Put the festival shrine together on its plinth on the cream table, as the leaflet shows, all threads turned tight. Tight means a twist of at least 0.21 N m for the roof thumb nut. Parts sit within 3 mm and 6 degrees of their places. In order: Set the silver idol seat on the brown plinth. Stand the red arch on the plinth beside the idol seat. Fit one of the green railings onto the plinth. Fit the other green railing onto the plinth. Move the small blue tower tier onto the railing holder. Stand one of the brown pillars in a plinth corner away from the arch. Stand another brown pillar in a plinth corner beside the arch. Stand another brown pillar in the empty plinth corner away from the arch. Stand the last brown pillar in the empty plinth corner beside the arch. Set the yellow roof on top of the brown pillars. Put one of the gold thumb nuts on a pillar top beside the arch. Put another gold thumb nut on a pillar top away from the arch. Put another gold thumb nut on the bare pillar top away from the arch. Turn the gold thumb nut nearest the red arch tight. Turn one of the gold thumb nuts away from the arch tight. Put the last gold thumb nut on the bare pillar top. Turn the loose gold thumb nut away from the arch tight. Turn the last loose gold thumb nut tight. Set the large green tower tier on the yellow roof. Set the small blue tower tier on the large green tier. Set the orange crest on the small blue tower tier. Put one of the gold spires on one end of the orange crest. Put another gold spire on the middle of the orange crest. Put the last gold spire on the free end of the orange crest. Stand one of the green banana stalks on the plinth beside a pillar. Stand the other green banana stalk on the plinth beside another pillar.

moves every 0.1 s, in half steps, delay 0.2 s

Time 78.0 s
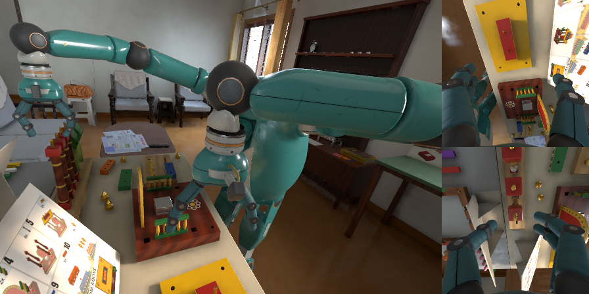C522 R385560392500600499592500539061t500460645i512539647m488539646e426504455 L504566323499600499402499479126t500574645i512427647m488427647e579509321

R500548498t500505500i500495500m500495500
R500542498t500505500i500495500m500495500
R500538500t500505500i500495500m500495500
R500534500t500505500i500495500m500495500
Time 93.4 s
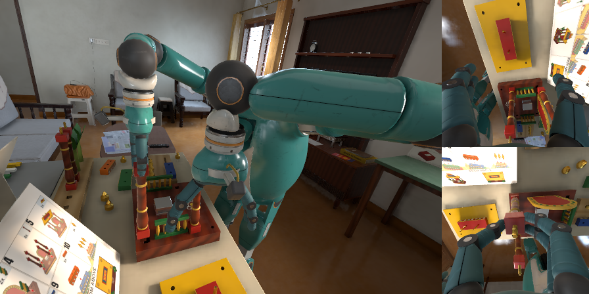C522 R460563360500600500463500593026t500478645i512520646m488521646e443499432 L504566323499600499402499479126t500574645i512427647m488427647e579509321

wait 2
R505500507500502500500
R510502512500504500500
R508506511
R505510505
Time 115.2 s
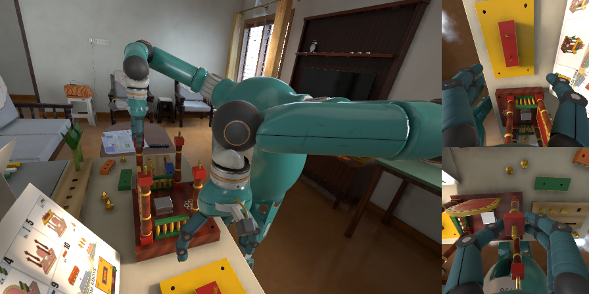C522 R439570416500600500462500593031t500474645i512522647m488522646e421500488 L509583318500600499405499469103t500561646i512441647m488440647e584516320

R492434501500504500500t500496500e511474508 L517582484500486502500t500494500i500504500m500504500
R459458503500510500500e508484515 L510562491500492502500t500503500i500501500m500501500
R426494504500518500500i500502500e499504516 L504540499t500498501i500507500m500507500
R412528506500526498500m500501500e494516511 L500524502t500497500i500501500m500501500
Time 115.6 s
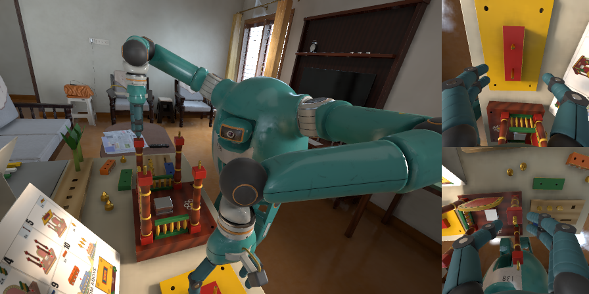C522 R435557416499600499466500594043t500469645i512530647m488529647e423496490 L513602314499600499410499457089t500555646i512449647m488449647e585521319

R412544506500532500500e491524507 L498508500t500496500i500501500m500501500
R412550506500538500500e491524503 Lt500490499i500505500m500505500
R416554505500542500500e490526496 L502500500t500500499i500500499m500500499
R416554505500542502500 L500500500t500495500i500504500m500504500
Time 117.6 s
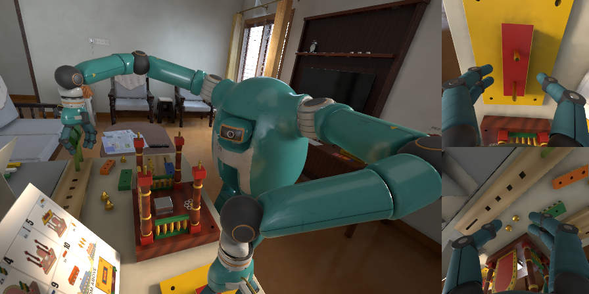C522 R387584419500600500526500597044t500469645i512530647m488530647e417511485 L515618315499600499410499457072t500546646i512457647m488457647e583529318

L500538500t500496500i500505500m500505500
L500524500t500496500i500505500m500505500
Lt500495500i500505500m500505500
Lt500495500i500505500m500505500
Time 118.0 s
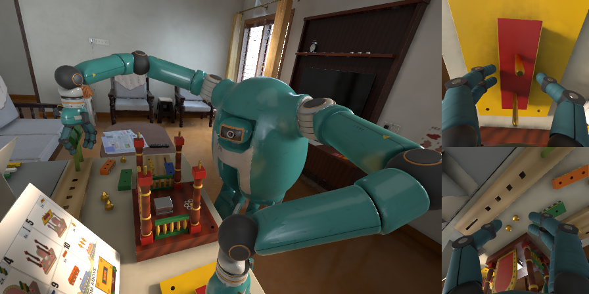C522 R387584419500600500526500597044t500469645i512530647m488530647e417511485 L515626315499600499410499457063t500543646i512462647m488462647e581534318

Lt500495500i500505500m500505500
Lt500495500i500505500m500505500
Lt500495500i500505500m500505500
Lt500498500i500501500m500501500
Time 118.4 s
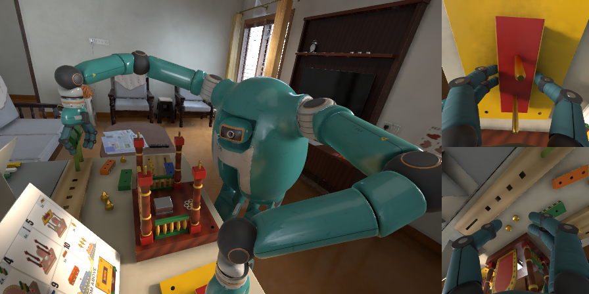C522 R387584419500600500526500597044t500469645i512530647m488530647e417511485 L515626315499600499410499457054t500538646i512467647m488467647e581534318

Lt500491498i500506499m500506499
L500494500t500482496i500513497m500513497
L500470500t500475493i500519495m500519495
L498438500i500519495m500519495
L498408500t500475492i500521494m500521494e514448502
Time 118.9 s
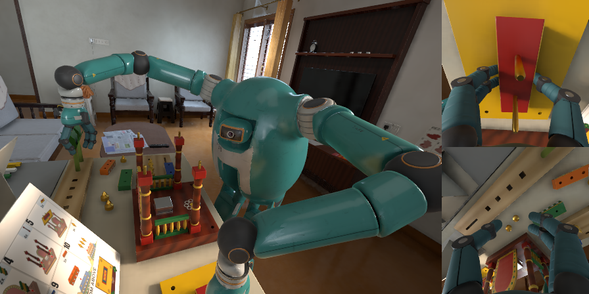C522 R387584419500600500526500597044t500469645i512530647m488530647e417512485 L515624315500600499410499457049t500534646i512469647m488469647e582533318

L500394500
L498388500
L498390500
L500392500
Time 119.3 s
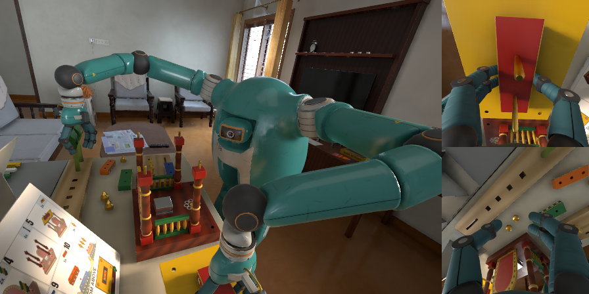C522 R387584419500600500526500597044t500469645i512530647m488530647e418511485 L515603315499600499410499457048t500534645i512469647m488469647e586522319

L500392500
L500390500
L498392500e505460509
L498390502e498458510
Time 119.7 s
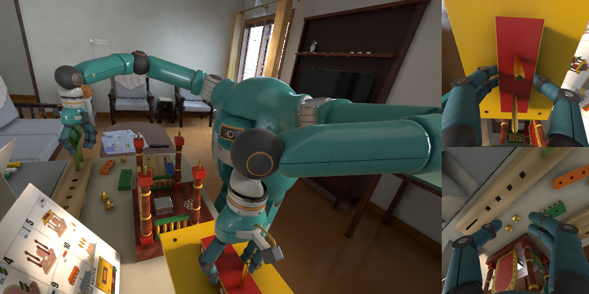C522 R387584419500600500526500597044t500469645i512530647m488530647e418511485 L515580315499600499410499457048t500534645i512469647m488469647e589513321

L495394507e492462509
L486398522
L475412542
L461430565500502498500
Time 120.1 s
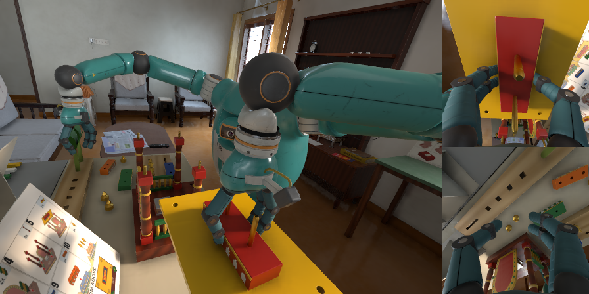C522 R387584419500600500526500597044t500469645i512530647m488530647e418511485 L514558317499600499410499457048t500534645i512469647m488469647e588505323

L453454579
L447474587500502500500
L447482591e436480508
L446486593500502500500e431480511
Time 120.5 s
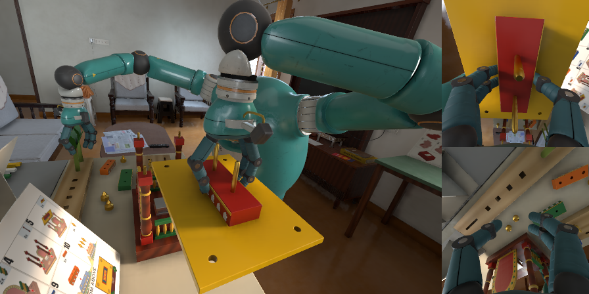C522 R387584419500600500526500597044t500469645i512530647m488530647e418511485 L502547335499600499409499458048t500534645i512469647m488469647e577501323

L446486593500502500500e424480516
L444488592500504500500e422484520
L445486590e423484524
L447486591e424482530
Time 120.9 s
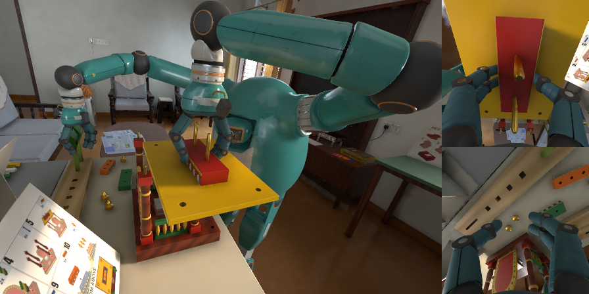C522 R387584419500600500526500597044t500469645i512530647m488530647e418511485 L490544355500600499408499460048t500534645i512469647m488469647e561497326

L446488593502502500500e423482536
L446486593
L447486591500502500500
L447492591
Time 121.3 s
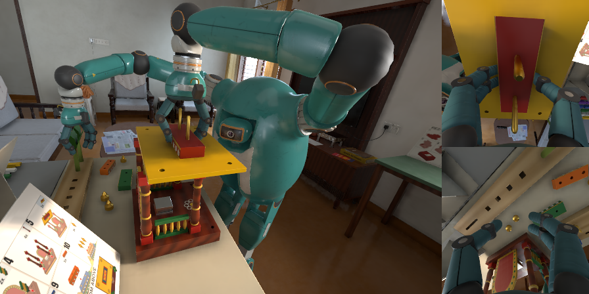C522 R387584419500600500526500597044t500469645i512530647m488530647e418511485 L479542375500600499408500461048t500534645i512469647m488469647e543493334

L449500589500502502500
L457520576
L467538555
L483542528
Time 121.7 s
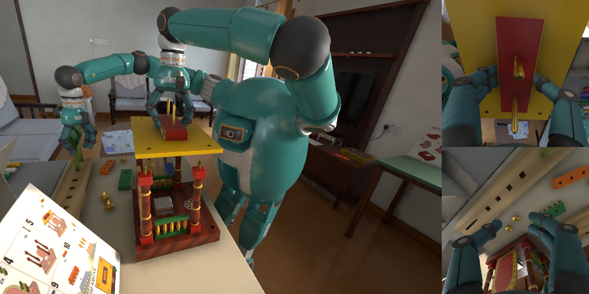C522 R387584419500600500526500597044t500469645i512530647m488530647e418511485 L469543391500600499408499462048t500534645i512469647m488469647e528492346

L494534509
L500518500
hold
L500498500
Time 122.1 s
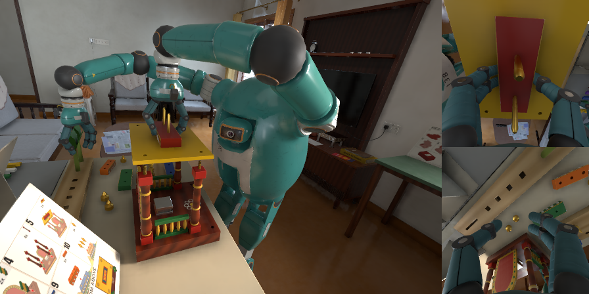C522 R387584419500600500526500597044t500469645i512530647m488530647e418511485 L467551395499600499408499462048t500534645i512469647m488469647e524495347

hold
hold
L502498500
hold
hold
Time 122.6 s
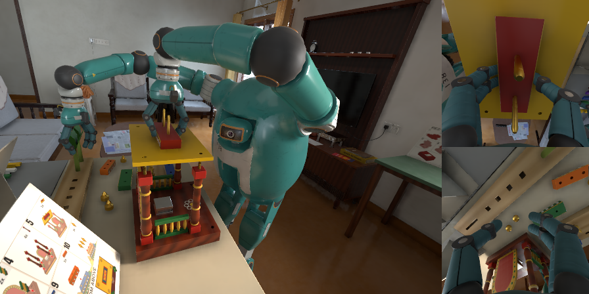C522 R387584419500600500526500597044t500469645i512530647m488530647e418511485 L467551395499600499408499462048t500534645i512469647m488469647e524495347

hold
L500504500
L498510500502500498500
L498512500
L500510500
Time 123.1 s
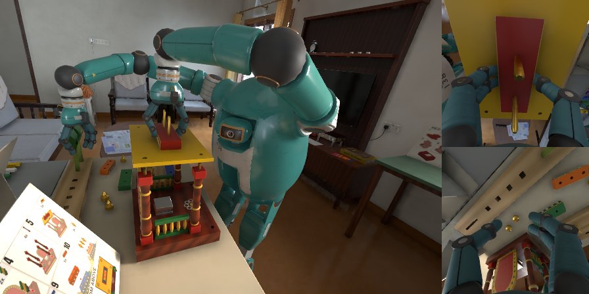C522 R387584419500600500526500597044t500469645i512530647m488530647e418511485 L467553395500600500408500462048t500534645i512469647m488469647e524496347

L502508502
L502510500
L500514500
L500518500
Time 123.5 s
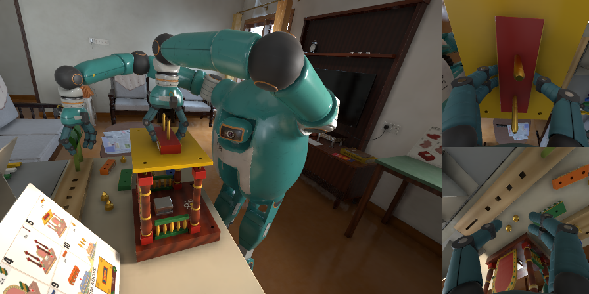C522 R387584419500600500526500597044t500469645i512530647m488530647e418511485 L467556395500600500408500462048t500534645i512469647m488469647e523498346

L500520500
L500520500
L500512500
hold
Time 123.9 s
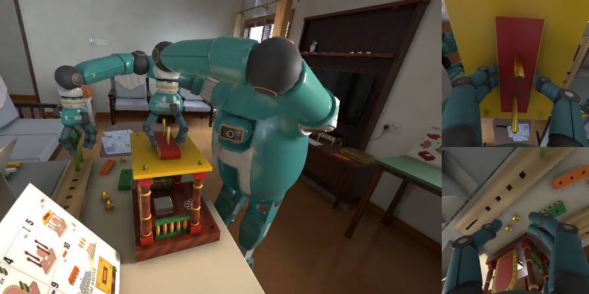C522 R387584419500600500526500597044t500469645i512530647m488530647e418511485 L467560395500600500408500462048t500534645i512469647m488469647e523500346

hold
R516514488500510500500t500496500i500504500m500505500 L500504500t500482495i500516496m500516496
R536530476500522500500t500493500i500507500m500507500 L500502500t500494499i500505499m500505499
R552544468500530500500m500507500 L500500500t500501500i500499500m500499500
R561550461500536500500 L500496500t500502500i500498500m500498500
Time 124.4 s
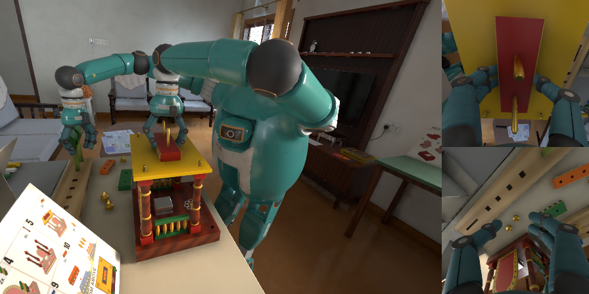C522 R389586417500600500531500595047t500467645i512531647m488531647e417512484 L467560395500600500408500462048t500534645i512469646m488469646e523500346

R566554458500540500500 L500476500t500503500i500497500m500497500
R563554460500540500500e502512462 L500452500t500503500i500496500m500496500
R561558461498540500500e503516458 L500434500t500507500i500492500m500492500
R556562465498540500500 L502428498t500504500
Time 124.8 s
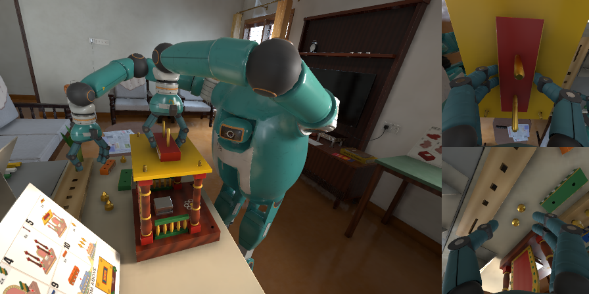C522 R402597409500600500555500583057t500462645i512537647m488537647e417515477 L467557395500600500408500462054t500537645i512466646m488466647e523498346

R545572473500538500500 L510426489500498500500t500503500
R530570481500532500500 L520428475500496500500i500498500m500498500
R516556490500520500500 L543460450500492500500
R505538497500510500500 L562502429500486500500
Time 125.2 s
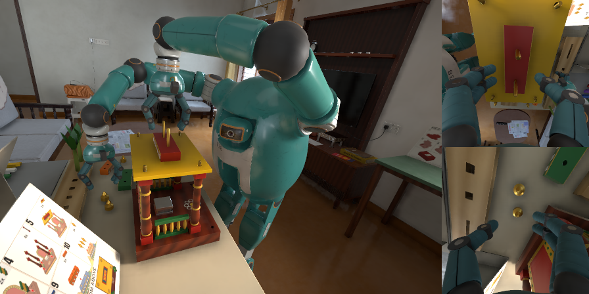C522 R414613402500600500578500563058t500462645i512537647m488537647e418522469 L469540392500600500408500460066t500542645i512459647m488459647e528491347

R500520498 L572530421500482500500e583510437
L570540420500478498500
R500500500 L569542422500476498500
L567544424500472500500
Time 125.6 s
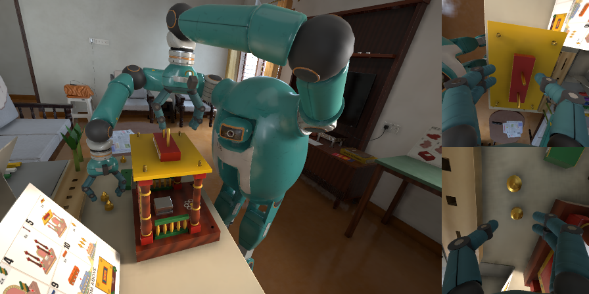C522 R415619401500600500581500559058t500462645i512537647m488537647e418525467 L481542378499600500413499451066t500542645i512459647m488459647e545492334

R500500500 L569542422500470500500
L570542420500472498500
L569542422500474498500
L567542424498478500500
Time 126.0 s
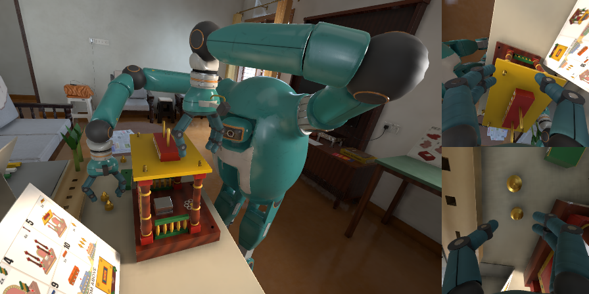C522 R415619402500600500581500559058t500462645i512537647m488537647e418525467 L498553359499600500426500432066t500542645i512459647m488459647e565498325

L569542424498482500500e595518491
L567542426500484500500e589512500
L557536436500488500500e575516502
L542524452500494500500e552512504
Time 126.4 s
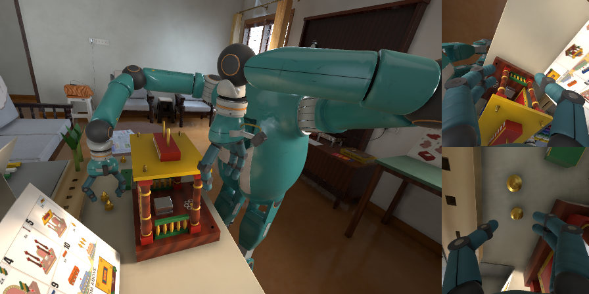C522 R415619402500600500581500559058t500462645i512537647m488537647e418525467 L511561345499600500436499423066t500542645i512459647m488459647e585502323

L522514475500498498500
hold
hold
L498500500
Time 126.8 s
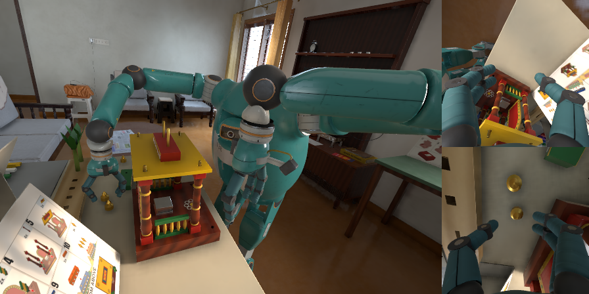C522 R414618401500600500581500559058t500462645i512537647m488537647e418525467 L519566337500600500440500420066t500542645i512459647m488459647e592504324

R500504500t500504500i500496500m500496500
R500516500t500505500i500495500m500495500
R502532502i500495500 L500500500
R502538502t500505500i500495500m500495500
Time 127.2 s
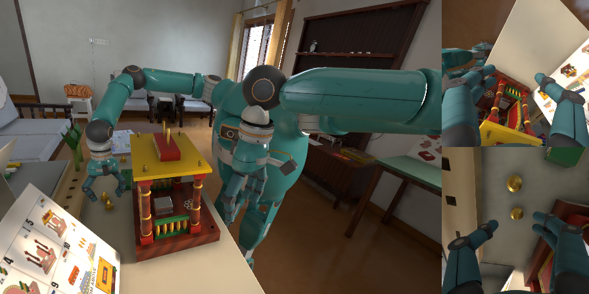C522 R414619401500600500581500559055t500464645i512535647m488536647e418526467 L519566337500600500440500420066t500542645i512459647m488459647e592504324

R500536500t500504500i500495500m500495500
R500532500t500504500i500495500m500495500
R500528500t500504500i500495500m500495500
R500518500t500504500i500495500m500495500
